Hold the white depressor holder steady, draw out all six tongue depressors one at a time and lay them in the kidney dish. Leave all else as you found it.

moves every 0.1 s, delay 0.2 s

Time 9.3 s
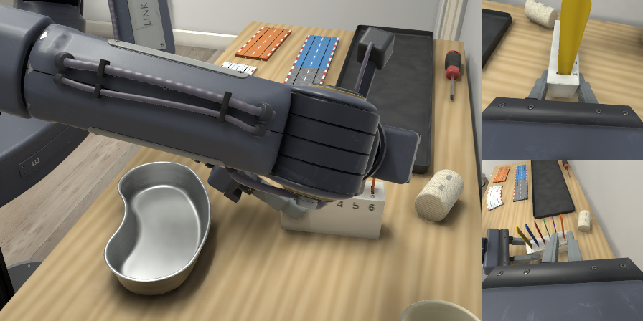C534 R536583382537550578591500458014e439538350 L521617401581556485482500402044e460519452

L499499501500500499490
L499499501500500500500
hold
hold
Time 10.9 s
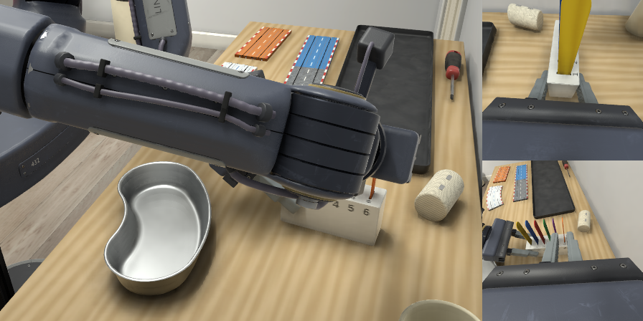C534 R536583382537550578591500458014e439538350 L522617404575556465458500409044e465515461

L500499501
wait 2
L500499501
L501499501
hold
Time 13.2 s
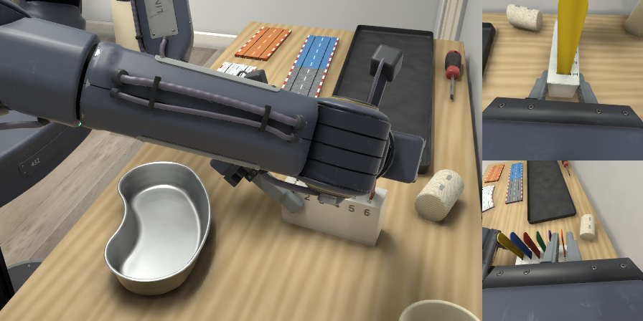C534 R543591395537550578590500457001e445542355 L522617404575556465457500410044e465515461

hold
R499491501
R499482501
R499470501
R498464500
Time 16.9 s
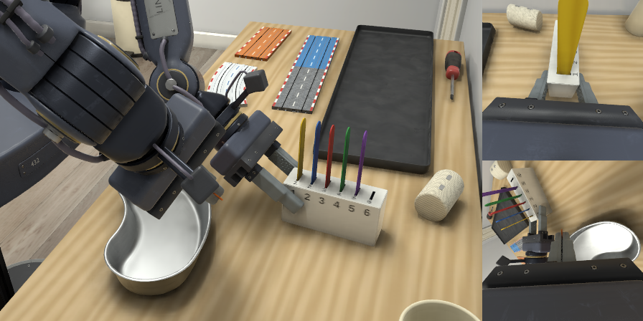C534 R490597378537580548436559452000e409499363 L522617404575556465457500410044e465515461

R484510503507516511500
R484510504507516510500
R483512504507516510500
R484515505507515510500
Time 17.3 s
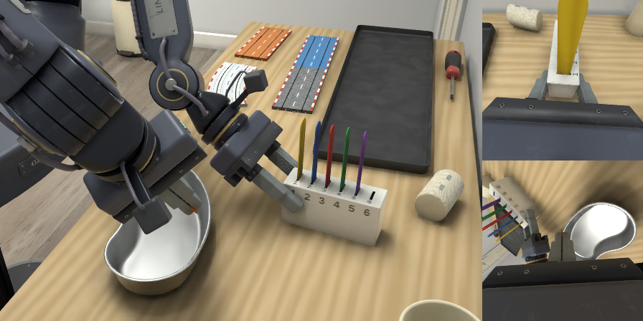C534 R484601379536580547419552474000e409498364 L522617404575556465457500410044e465515461

R487518506506511508500
R492519505504507504500
R495513503
hold
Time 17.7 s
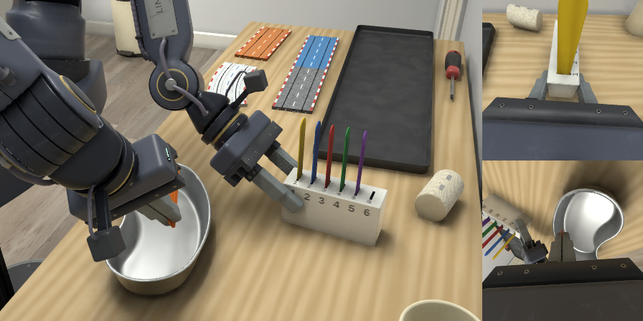C534 R479608381535580548410543494000e410500363 L522617404575556465457500410044e465515461

R499499501500500500500
hold
R500501501
R500512501
R500522501
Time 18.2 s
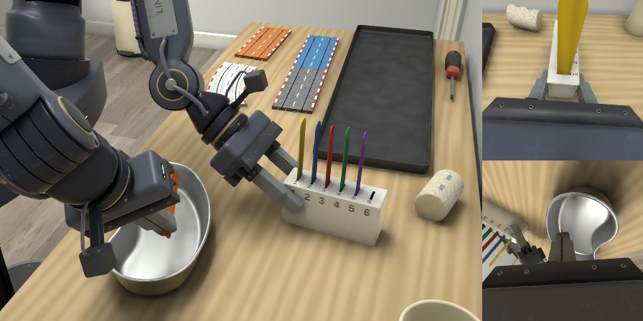C534 R478610381536580548410542497000e411501362 L522617404575556465457500410044e465515461

R499525501
R499518501
R499511501
R500505501499500500512
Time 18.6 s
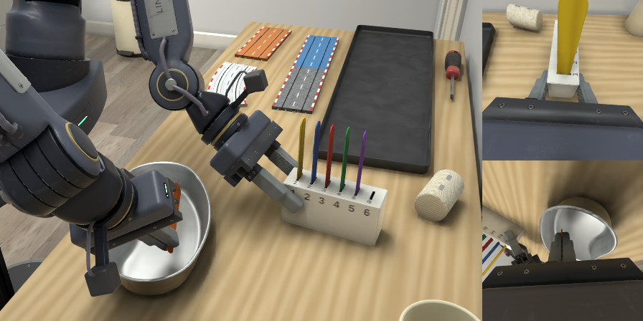C534 R478618381536580548410542496000e415506358 L522617404575556465457500410044e465515461

R500502501
hold
hold
hold
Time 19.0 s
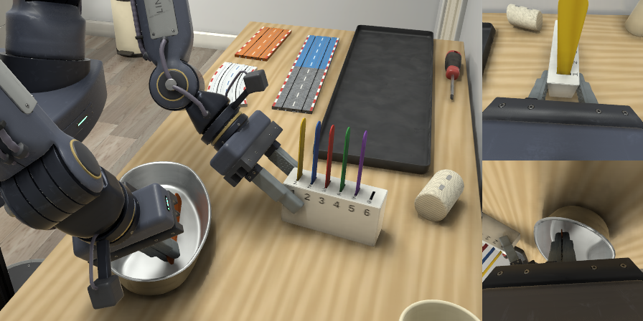C534 R478621381535580548409542496000e416507357 L522617404575556465457500410044e465515461

hold
hold
hold
R502487500500500499500
R506475500499498498500
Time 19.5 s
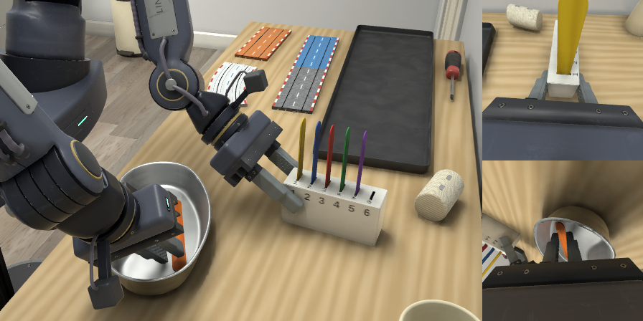C534 R478621381535580548409542496012e416507357 L522617404575556465457500410044e465515461

R510471500497494494500
R513475501495489489500
R514481500494487486500
R513485500494486486500
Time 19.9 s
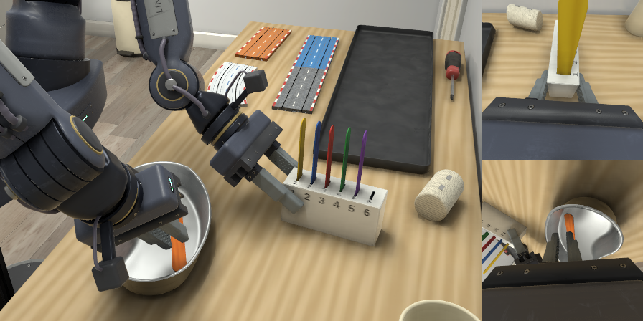C534 R481612381537580548412547490012e412502360 L522617404575556465457500410044e465515461

R513487500495486487500
R513487501494486487500
R513488501494487487500
R514488501494486486500
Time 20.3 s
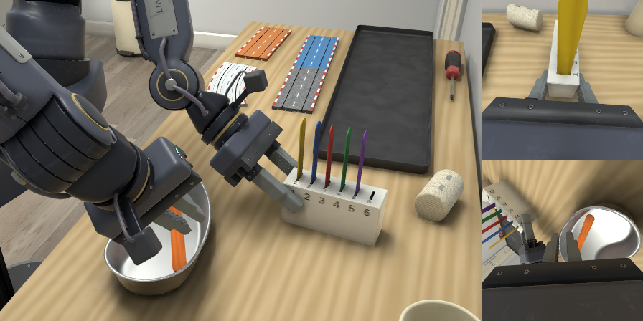C534 R487606380542576549427561470012e410503359 L522617404575556465457500410044e465515461

R514490501494486486500
R514490501494486486500
R514490501494487486500
R514490502495487487500
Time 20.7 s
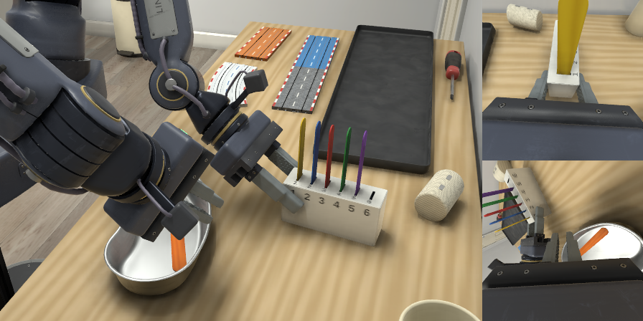C534 R493602380547572551448570451012e410505356 L522617404575556465457500410044e465515461

R515491502494486487500
R515491502494486486500
R515491502494487486500
R514491502495487487500
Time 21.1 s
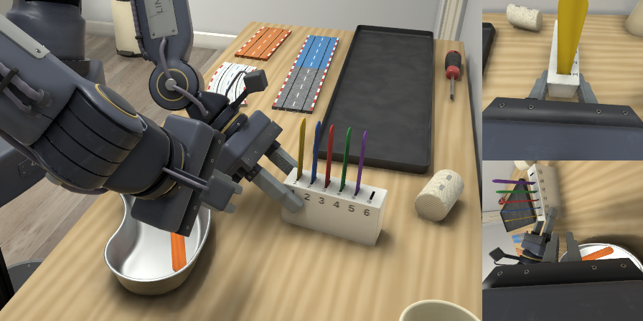C534 R499598381549567555472572437012e411508353 L522617404575556465457500410044e465515461

R515492503494486486500
R515493502494487486500
R515492503494487486500
R515492503494487487500
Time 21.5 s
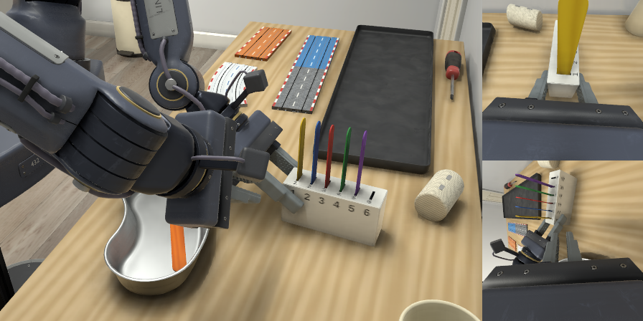C534 R505595381551562559500569428012e413513349 L522617404575556465457500410044e465515461

R515493503494486487500
R515493503494486487500
R515493503494487486500
R515494504494487486500
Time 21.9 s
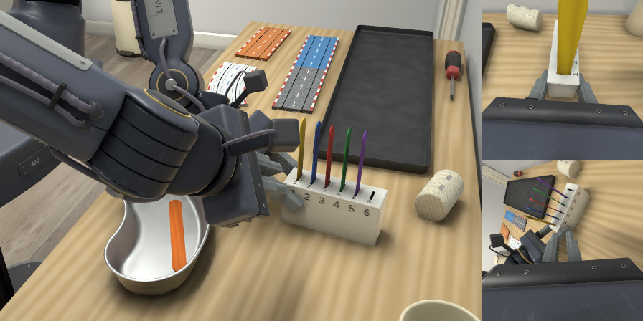C534 R512593382550558564526560425012e416518347 L522617404575556465457500410044e465515461

R515494504494486486500
R514494504494486487500
R514494505494486486500
R515495506494486486500
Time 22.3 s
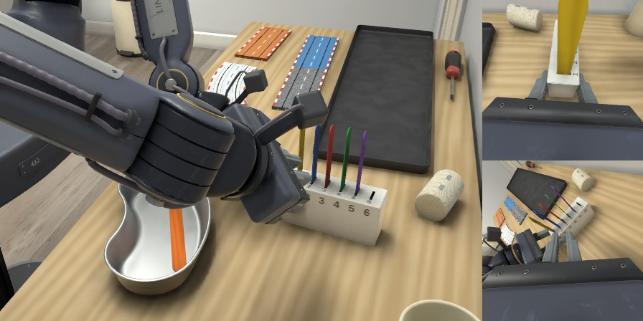C534 R518590382548554569551546428012e421524345 L522617404575556465457500410044e465515461

R515495506495487486500
R514495506495487487500
R514496506494487487500
R514496508494486486500
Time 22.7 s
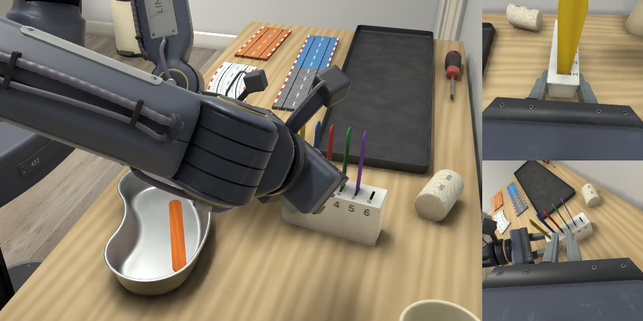C534 R525589384544551574572529437012e426530345 L522617404575556465457500410044e465515461

R515496510494486486500
R515497511494487487500
R514498514495491490500
R512500515497494494500
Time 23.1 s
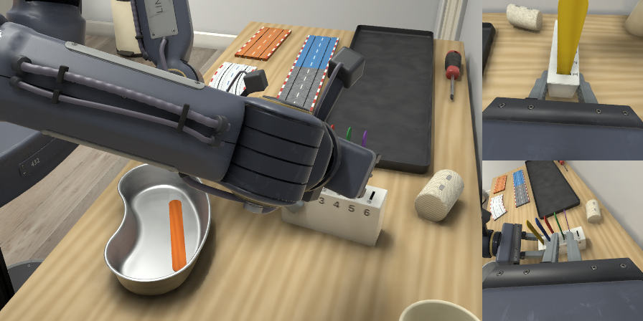C534 R531587387539550577587509451012e434536347 L522617404575556465457500410044e465515461

R508500512499497497500
hold
hold
hold
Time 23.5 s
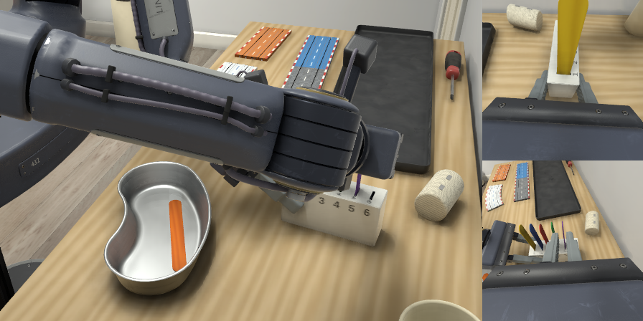C534 R535588391536550579591500458012e438539350 L522617404575556465457500410044e465515461

R502503507
R505507513
R506508515
R504505511
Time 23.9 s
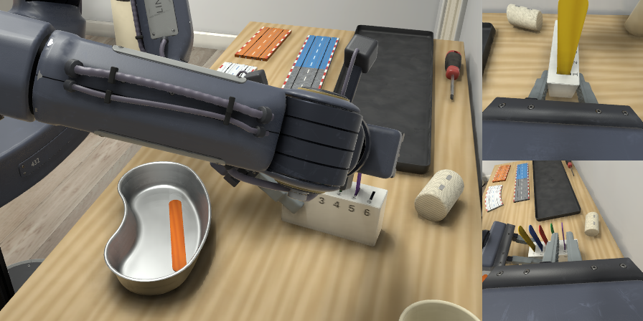C534 R536589393537550579591500458012e439539350 L522617404575556465457500410044e465515461

R502502507
R500501504
R499500502
hold
